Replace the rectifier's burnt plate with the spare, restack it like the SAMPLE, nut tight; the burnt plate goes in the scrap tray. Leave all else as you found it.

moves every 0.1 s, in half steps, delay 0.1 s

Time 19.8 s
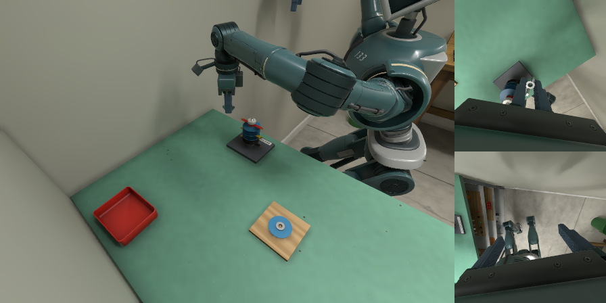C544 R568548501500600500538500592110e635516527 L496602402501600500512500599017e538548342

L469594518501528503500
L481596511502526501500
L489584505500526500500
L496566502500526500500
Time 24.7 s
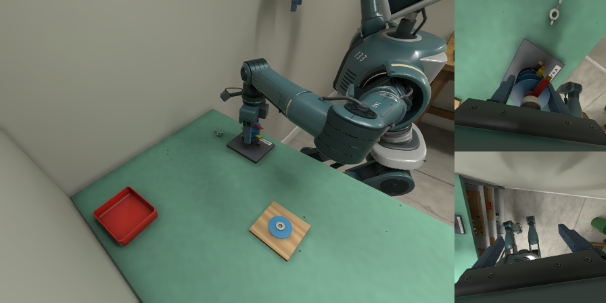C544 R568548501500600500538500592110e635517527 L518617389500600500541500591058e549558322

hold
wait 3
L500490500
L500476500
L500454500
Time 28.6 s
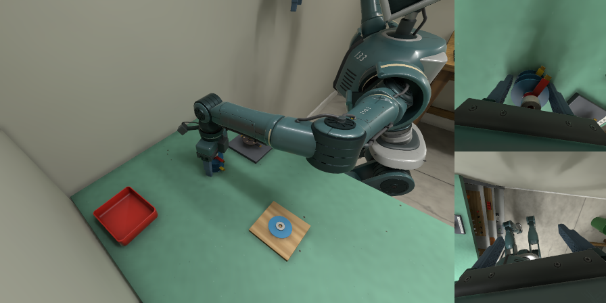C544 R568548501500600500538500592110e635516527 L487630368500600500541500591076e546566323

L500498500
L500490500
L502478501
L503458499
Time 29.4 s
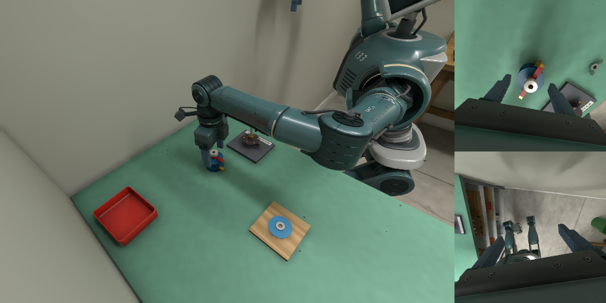C544 R568548501500600500538500592110e635516527 L487615368499600500542501591076e548562322

L516424513511518517500
L531432523511522519500
L544444531511522519500
L556458539513522520500
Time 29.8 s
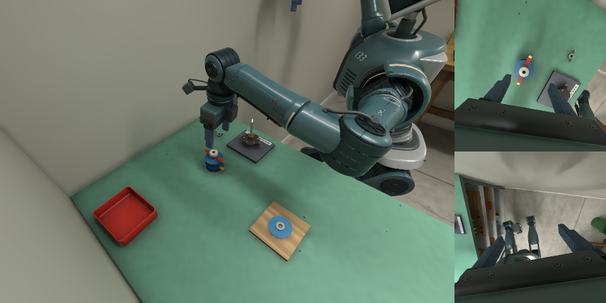C544 R568548501500600500538500592110e635516527 L492601372487599508553500585076e552562318

L562472543514520519500
L566482548515520517500
L566490548517522518500
L563496546518522517500
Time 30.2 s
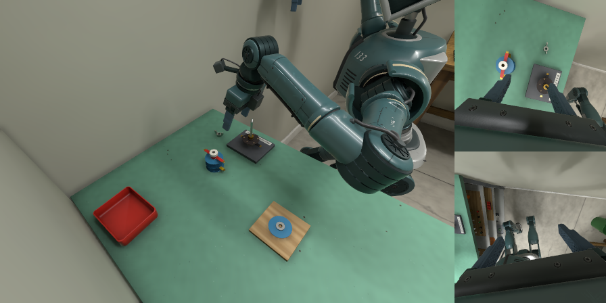C544 R568548501500600499538500592110e635516527 L506595382475595521566501575076e558566312

L555500541519522515500
L538504530519522515500
L523508520516520513500
L509506508509512508500
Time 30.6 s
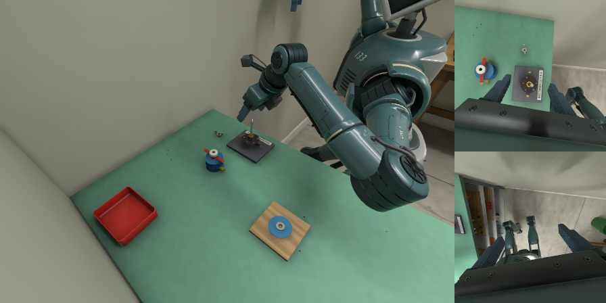C544 R568548501500600500538500592110e635516527 L516595390469587538577500563076e565573307

L501502503503504502500
hold
L500500500
L500504500
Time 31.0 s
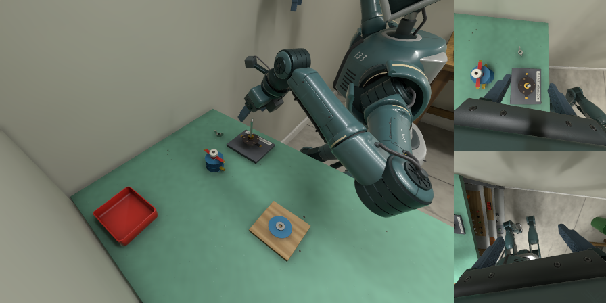C544 R568548501500600500538500592110e635516527 L517596391468585541580500561076e567575306

L501522503
L499544504
L499572502
L498590499
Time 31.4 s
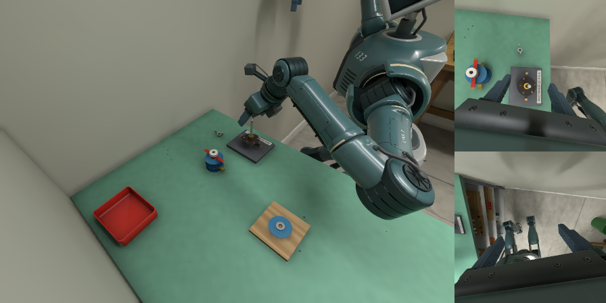C544 R568548501500600500538500592110e635516527 L517605391468585541579500561076e569577305

L500584500
L500566500
L500542500
L500520500
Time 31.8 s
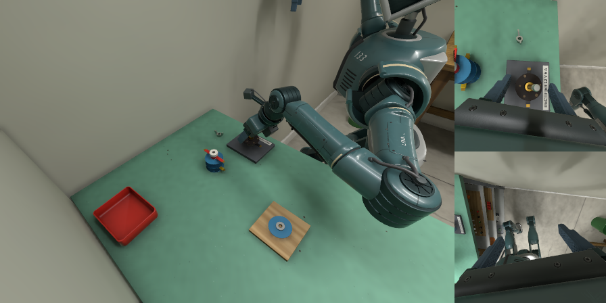C544 R568548501500600500538500592110e635516527 L517619391468585541579500561076e572580304

L500506500
hold
L500500500500500500473
hold
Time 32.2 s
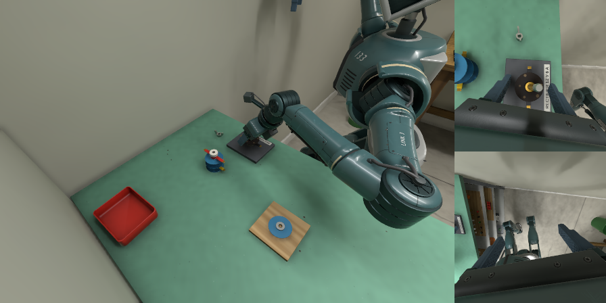C544 R568548501500600500538500592110e635516527 L517620391468585541579500561070e572580304

hold
hold
hold
hold
L500486500
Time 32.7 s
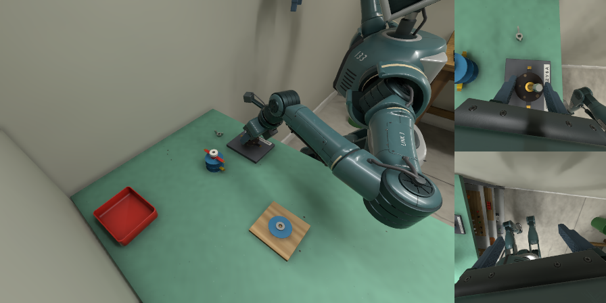C544 R568548501500600500538500592110e635516527 L517620391468585541579500561056e572580304

L500470500500500500490
L500444500
L500420500
L502404501
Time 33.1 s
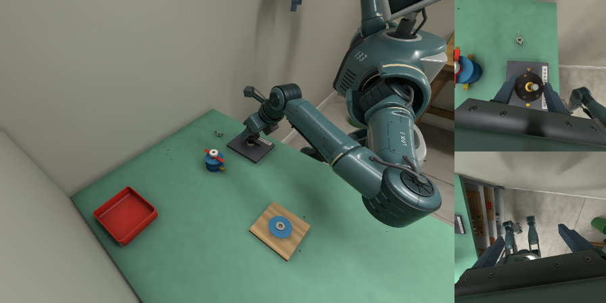C544 R568548501500600500538500592110e635516527 L517614391468585541579500561056e571579304

L496404495
L467430474500488500500
L433460449500476500500
L417484436500472500500
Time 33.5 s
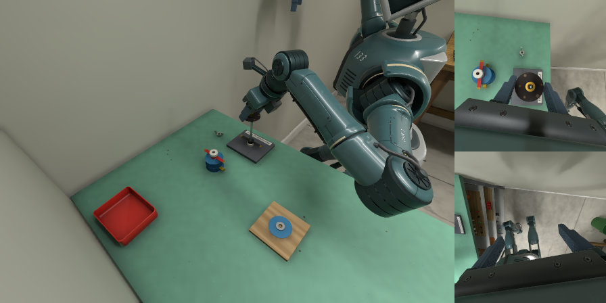C544 R568548501500600500538500592110e635516527 L514595389467585540577500563056e567575306

L414496434500470500500
L414500434500470500500
L412500433500472500500
L412500433499472502500
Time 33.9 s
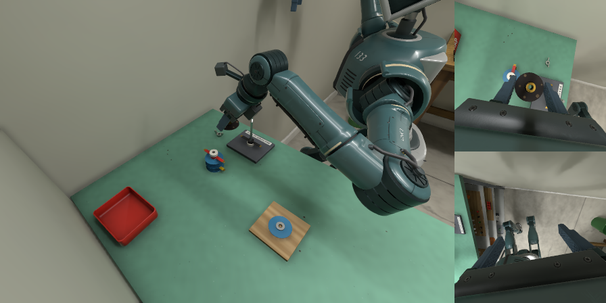C544 R568548501500600500538500592110e635516527 L493593373459586531560499580056e565574307

L413500431499470502500
L413500431499470502500
L412500433499470502500e479478517
L414500434501470503500
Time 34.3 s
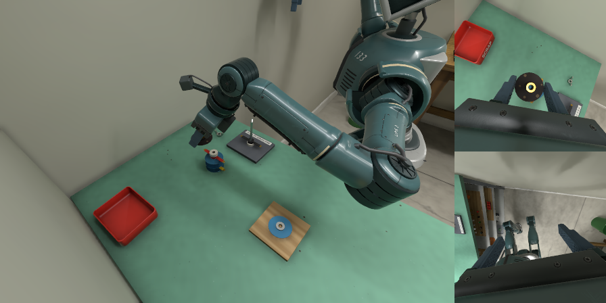C544 R568548501500600500538500592110e635516527 L477593359454586523544500590056e562572309

L414500434501470503500
L412506433500472500500
L414508434500472500500
L416516435499470502500
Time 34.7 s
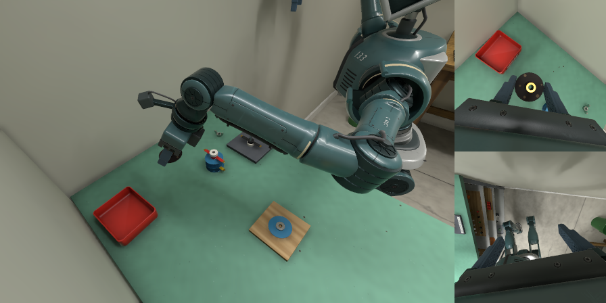C544 R568548501500600500538500592110e635516527 L459593344450585513523499597056e555567315

L417526436499470502500
L421540438500472500500
L427554443500472500500
L443570456499470502500
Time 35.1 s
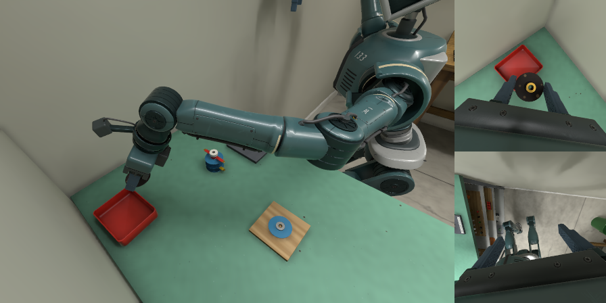C544 R568548501500600500538500592110e635516527 L439600328449586500499499600056e540565330

L460580466499470502500
L475570479497470501500
L489550491497472501500
L497524498499484502500
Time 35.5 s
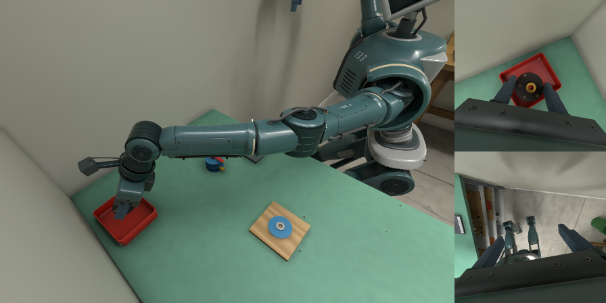C544 R568548501500600500538500592110e635516527 L432614322449586490480500598056e535570337

L501508498
hold
L500500500
L499502502
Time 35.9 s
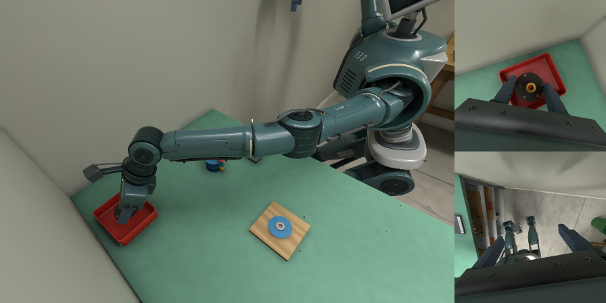C544 R568548501500600500538500592110e635516527 L432617321449585486473500596056e535571337

L498516503
L497532505
L497546505
L499548502
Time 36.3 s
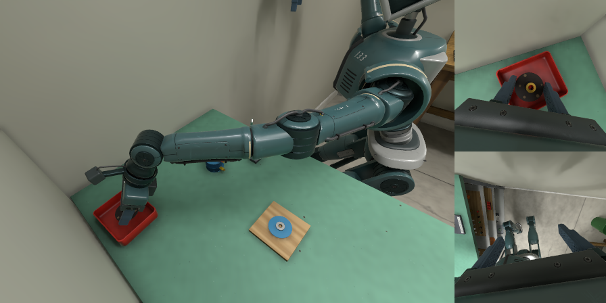C544 R568548501500600500538500592110e635516527 L432622322449585486473500596056e534574338

L500534500
L500516500
L500506500
L500506500501498498510
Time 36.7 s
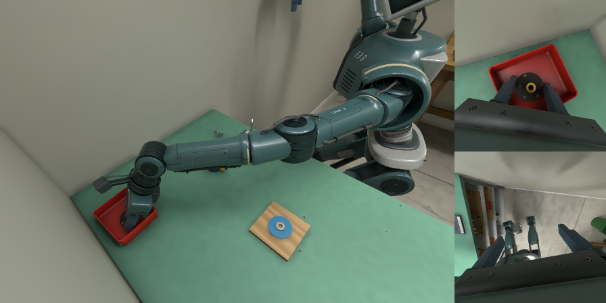C544 R568548501500600500538500592110e635516527 L431627322449585486473500596056e534576338

L500506500501498498508
hold
hold
L501504496
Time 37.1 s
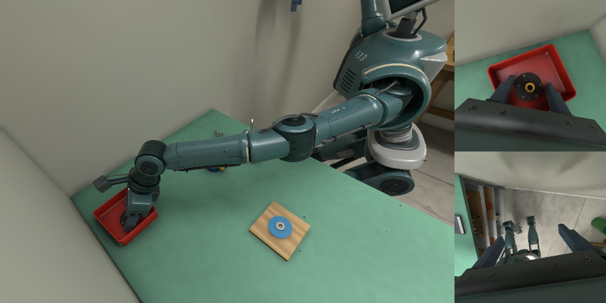C544 R568548501500600499538500592110e635516527 L431627323449585485472500596063e533576339

L502494494
L502484494
L501484498
hold
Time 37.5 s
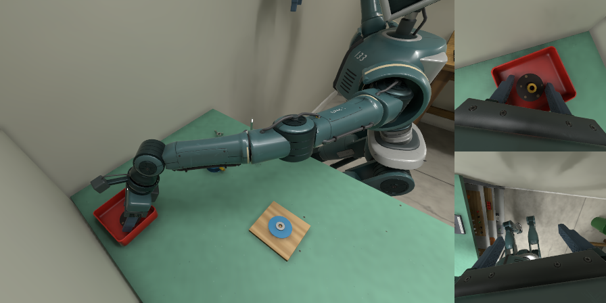C544 R568548501500600500538500592110e635516527 L431625322450585485472500596064e534575339

hold
L498500499500500500460
L500500500500502500460
L500500500500502500460
